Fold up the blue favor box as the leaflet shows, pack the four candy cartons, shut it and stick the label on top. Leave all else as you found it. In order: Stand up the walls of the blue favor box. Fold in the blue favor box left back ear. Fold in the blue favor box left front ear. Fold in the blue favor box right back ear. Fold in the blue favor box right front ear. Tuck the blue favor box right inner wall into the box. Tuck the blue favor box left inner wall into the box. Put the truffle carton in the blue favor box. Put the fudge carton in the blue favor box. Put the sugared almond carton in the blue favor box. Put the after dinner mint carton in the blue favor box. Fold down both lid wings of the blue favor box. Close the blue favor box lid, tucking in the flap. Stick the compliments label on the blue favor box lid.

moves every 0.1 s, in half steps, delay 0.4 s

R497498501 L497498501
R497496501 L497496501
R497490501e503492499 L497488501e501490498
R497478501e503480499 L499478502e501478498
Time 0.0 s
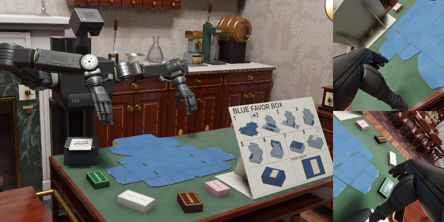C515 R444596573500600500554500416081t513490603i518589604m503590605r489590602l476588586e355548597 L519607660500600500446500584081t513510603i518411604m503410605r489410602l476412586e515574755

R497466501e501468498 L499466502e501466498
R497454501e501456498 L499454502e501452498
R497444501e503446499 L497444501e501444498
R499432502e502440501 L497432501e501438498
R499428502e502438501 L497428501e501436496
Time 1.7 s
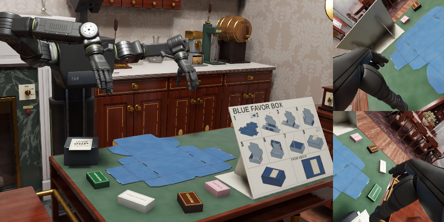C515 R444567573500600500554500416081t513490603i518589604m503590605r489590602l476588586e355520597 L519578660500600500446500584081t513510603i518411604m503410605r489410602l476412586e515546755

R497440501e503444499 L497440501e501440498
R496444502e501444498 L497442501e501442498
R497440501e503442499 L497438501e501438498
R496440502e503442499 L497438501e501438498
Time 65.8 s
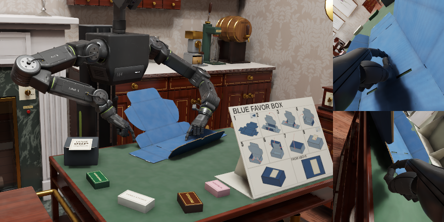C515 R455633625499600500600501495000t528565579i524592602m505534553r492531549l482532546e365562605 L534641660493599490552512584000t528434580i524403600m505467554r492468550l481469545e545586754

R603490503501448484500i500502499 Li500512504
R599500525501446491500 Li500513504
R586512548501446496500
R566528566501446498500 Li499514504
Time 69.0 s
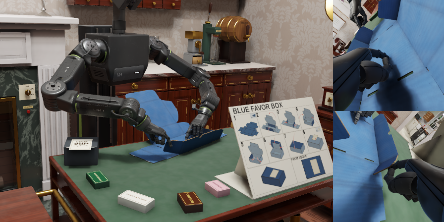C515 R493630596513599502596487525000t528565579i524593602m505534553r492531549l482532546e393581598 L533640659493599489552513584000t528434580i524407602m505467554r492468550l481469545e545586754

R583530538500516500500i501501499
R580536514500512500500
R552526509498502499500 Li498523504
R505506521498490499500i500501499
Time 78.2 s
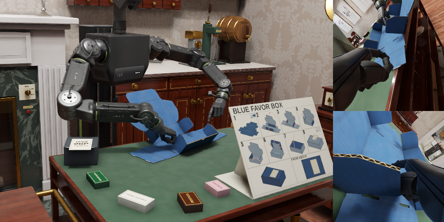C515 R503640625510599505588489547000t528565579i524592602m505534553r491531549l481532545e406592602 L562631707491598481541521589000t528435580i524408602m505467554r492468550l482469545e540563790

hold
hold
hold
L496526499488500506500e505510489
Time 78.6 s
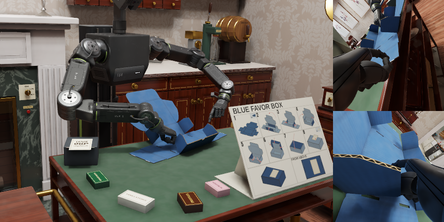C515 R503640625510599505588489547000t528565579i524592601m505534553r492532549l481532545e406592602 L564633711490598481544521587000t528435580i524408602m505467554r492468550l482469545e539563790

L490554498478500511500e503532482
Ri500489504 L486576495476500510500
L484578491483500507500
Ri501490504 L480554484
Ri501491503 L475520473
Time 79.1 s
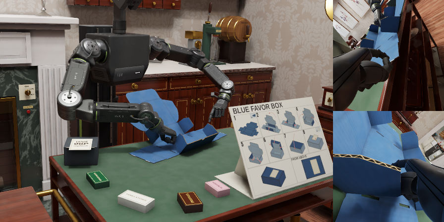C515 R503640625510599505588489547000t528565579i524592601m505534553r491532549l481532546e406592602 L564634711490598480544522587000t528435580i524408602m505467554r492468550l482469545e540563790

L475480463497498501500
L480448455498496499500
L484426445497492501500
Ri501492502 L485414434497488501500
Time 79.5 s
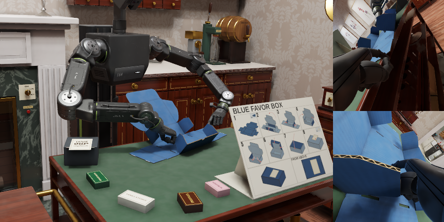C515 R503640625510599505588489547000t528565579i524592602m505534553r491532549l481532546e406591602 L562645710484594470543534584000t528435580i524408602m505467554r492468550l482469545e540571786

Ri501492502 L489412422498484503500i500492497
L492414414497480501500i499491497
Ri503494502 L489418410496478502500i499493498
Ri503494502 L482422410496480502500i500495498e519486476
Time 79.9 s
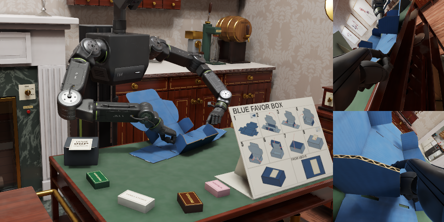C515 R503639625510599505588489547000t528565579i524590603m505534553r492532549l481532546e406591602 L559640704485594469541535584000t528435580i524415604m505467554r492468550l482469545e540569787

Ri502495501 L462432411496486502500e520486475
L448444413497492501500
Ri503495501 L440460422
L447474439i500498499
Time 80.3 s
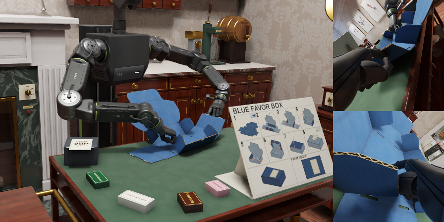C515 R503640625510599505588489547000t528565579i523591603m505534553r491532549l481532546e406591602 L557627691487593466533536587000t528435580i524408602m505467554r492468550l482469545e542566786

L479492478
L517508521i500499500
L553524564i501499500
L577534590500498500500i501500500
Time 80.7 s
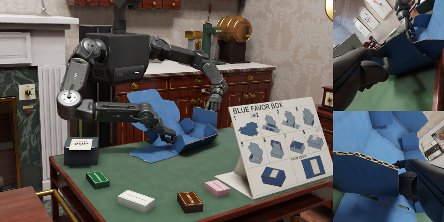C515 R503640625510599505588489547000t528565579i523591602m505534553r491532549l481532546e406591602 L551618678489593464527537589000t528435580i524406601m505467554r492468550l482469545e545565781

Rr500499500 L583530604504496498500i501501500
Ri503495502 L576514608509494497500i500501500
L533478586519492494500i500501501
L481446555529492493500i500501501
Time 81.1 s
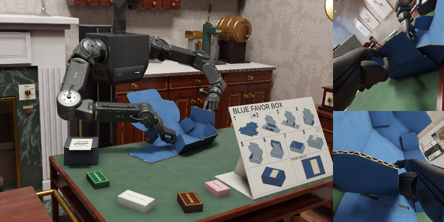C515 R503640625510599505588489547000t528565579i524591602m505534553r491532549l481532546e406591602 L551617677489593464527538589000t528435580i524405601m505467554r492468550l482469545e545565781

Ri504496502 L429428511533494491500
Ri504496501 L402426480533496491500
Rr500501500 L397436465527498492500
Ri503496501 L410448464521498495500
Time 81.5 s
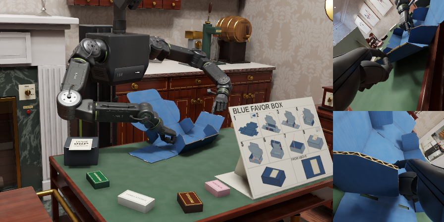C515 R503640625510599505588489547000t528565579i524591602m505534553r492531549l481532546e406591602 L562620693491594467525534591000t528435580i524406601m505467554r492468550l482469545e541562788

L439466475
Ri502495502
L486492495503500499500
hold
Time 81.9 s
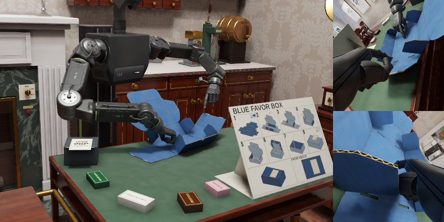C515 R503640625510599505588489547000t528565579i525592602m505534553r492531549l481532546e406591602 L550610694496599484524516596000t528435580i524407602m505467554r492468550l482469545e540556792

hold
hold
Ri501495501
Lt499505506i499501500m500500503r500501500
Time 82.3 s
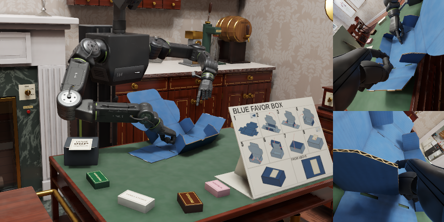C515 R503640625510599505588489547000t528565579i525593602m505534553r492532549l481532546e406591602 L543606691498599489524511597000t528435580i524407602m505467554r492468550l482469545e541556790

Lt497523519i497502501m500500519r500505509l501501504
Lt492552526i495502501m499478544r499492538l501501523
Lt489561519i494502502m499450547r497461552l498482542
Ri501494502 Lt488552506r498440540l493451538
Lt491532497m500467508r499448515l494442517
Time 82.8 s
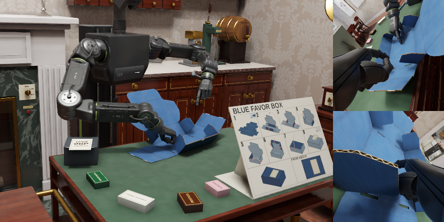C515 R503640625510599505588489547000t528565579i525592602m505534553r492532549l481532546e406591602 L543605691498599490524511597000t527437583i524408602m505467556r492469550l482469546e541556790

Lt495516496m500483499l498463500
Lr500491498l500485495
Ri500494503 Ll500495497
Ri500493503 Lt500501500m500498500
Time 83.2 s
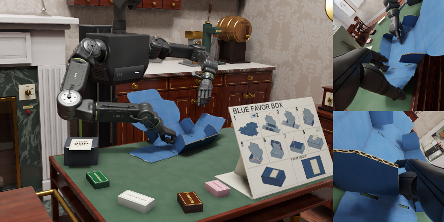C515 R503640625510599505588489547000t528565579i525593601m505534553r492532549l481532546e406591602 L543606691498599490524511597071t516500606i518410604m504422606r489427604l478440592e541556790

Ri500494503 Lr500499500
hold
Ri501495502 L500500500
Ri501493502 Lt500499500i500504501m500502500r500502500l500502501
L484500491493512495500t500494501i500510501m500507500r500507500l500507503
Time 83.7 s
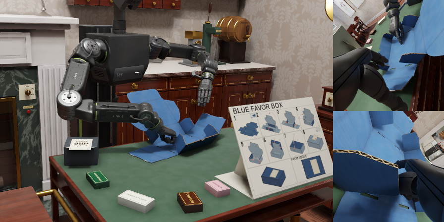C515 R503640625510599505588489547000t528565579i524592602m505534553r492532549l481532546e406591602 L543605691498599490524511597081t512511603i517410604m504410605r490411602l477415587e541556790

L462502481485526487500t500488501i500515501m500513500r500512500l500511504
Ri501495501 L438502469477542477500t500485501i500513500m500513500r500512500l500511502e508506488
L426502463473550472500t500487500i500511500m500512500r500512500l500505501
L421502460470556469500t500490500i500505500m500505500r500507500l500502499
L419504459467558470500i500504500m500505500r500505500
L431516467472550473500t500498500i500501500m500501500r500504500
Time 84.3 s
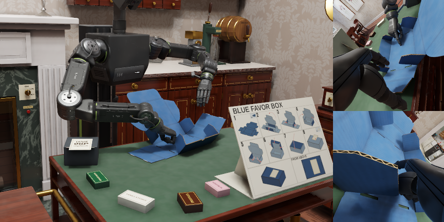C515 R503640625510599505588489547000t528565579i524592602m505534553r492532549l481532546e406591602 L541606690499599487529513595073t513505604i517421605m504417605r490417602l477424591e541556790

L447532475479538481500t500492500i500505500m500503500
L469534486488522489500t500499500i500501500m500503500
Ri500494502 L483526493t500494500i500504500m500502500
L494512498497504498500t500503500i500498500m500502500
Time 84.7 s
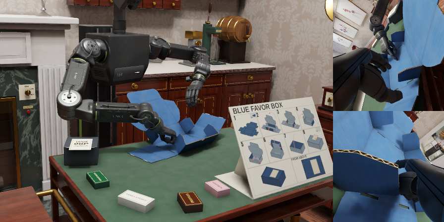C515 R503640625510599505588489547000t528565579i524593602m505534553r492532549l481532546e406591602 L529606683509595471557519580049t513491604i517431605m504428605r490428602l477430592e543558786

L497504501
hold
hold
L501506498t500499500i500501500m500501500r500501500l500502500
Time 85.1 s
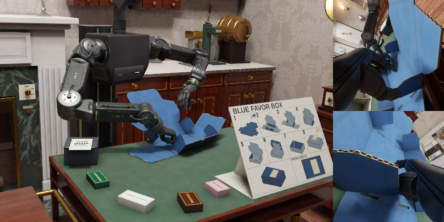C515 R503640625510599505588489547000t528565579i524593602m505534553r492532549l481532546e406591602 L523610679511591461571521568042t513487605i517434605m504431605r490431602l477429591e544562783

Ri501494503 L502512494t500495500i500505500m500505500r500505500l500506500
L501520491
L504528488t500495500i500505500m500505500r500505500l500506500
L503534485t500496500i500505500m500505500r500505500l500506500
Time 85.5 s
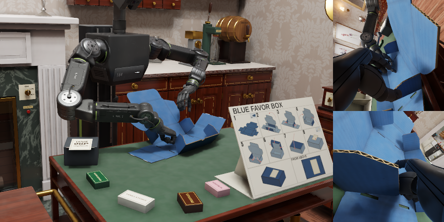C515 R503640625510599505588489547000t528565579i524593602m505534553r492532549l481532546e406591602 L523611679511591460571521567045t513489605i517432605m504432605r490431602l477430591e544563783

Ri500493502 L505536486t500496500i500505500m500505500r500505500l500506500
L505536486t500496500i500505500m500505500r500505500l500505500
L504532488t500496500i500505500m500505500r500505500l500505500
Ri501495501 L504528488t500495500i500505500m500505500r500505500l500505500
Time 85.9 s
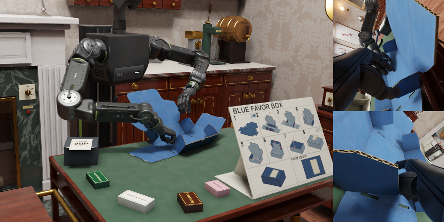C515 R503640625510599505588489547000t528565579i524592602m505534553r492532549l481532546e406591602 L523614678511591460571521567034t513484605i517437605m504438605r490437602l477437591e544564782

L502524490t500495500i500505500m500505500r500505500l500505500
Ri501494502 L501520491t500495500i500505500m499505500r500505500l500505500
L500516493t500495500i500505500m499505500r500505500l500505500
Ri500494502 L501510496t500495500i500505500m500505500r500505500l500505500
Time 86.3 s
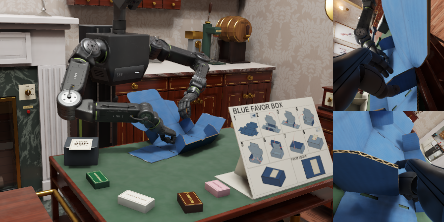C515 R503640625510599505588489547000t528565579i524592602m505534553r492532549l481532546e406591602 L524620676511591460571521567023t513480605i517444605m504444605r490443602l477443592e545567779

L501506498t500495500i500505500m500505500r500505500l500505500
Lt500495500i500506500m500505500r500505500l500505500
L501502498502502501500t500495500i500506500m500505500r500505500l500504500
L513502485513506509500t500495500i500505500m500505500r500505500
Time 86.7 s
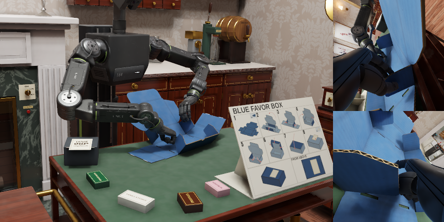C515 R503640625510599505588489547000t528565579i524593602m505534553r492532549l481532546e406591602 L524623674511591460571521567011t513474605i517450605m503450605r490449602l477450592e545570777

L529502469524514519500t500494498i500504498m500501499r500506500l500504500
Ri501493503 L541508455534522528500t501483493i500510496m501503498r500505500l500504500
R498506499 L543514449538528533500t503473486i499515493m501506496
R495486497497502505500 L540522450537524535500t503471484i498517491m501508496r501506497e522524381
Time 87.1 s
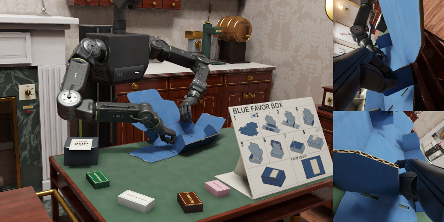C515 R503640625510599505588489547000t528565579i524593602m505534553r492532549l481532546e406591602 L524624674511591460571521567001t513469605i517455606m503456606r490455602l476455592e545570777

R492462494498504503500 L534524455533516533500i498519491r502508496l501501500
R490430486499504502500i501495502 L522520469523508523500
R488404475502504497500i500499500 Lt502474486m500509495
R491394453505500489500i499504498 L502508494r501507496
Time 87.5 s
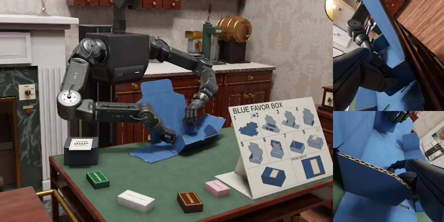C515 R503640625510599505588489547000t528565579i524592602m505534553r492532549l481532546e406591602 L530625668494597477576520562000t514466604i518455606m504456605r489458604l476459592e549573765

R495396431510496482500i499505498
R500402412514492476500
R504408403517490473500
R504420410515490471500
